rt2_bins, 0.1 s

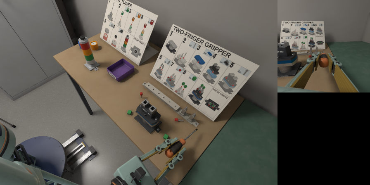R 653 -679 78, 96 -9 -25, -13 -98 -15, 31. Base. Camera 428 -722 687, 40 44 -80, 73 -69 -1

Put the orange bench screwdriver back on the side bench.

0 125 125 118 121 121 133 255 128 128 128
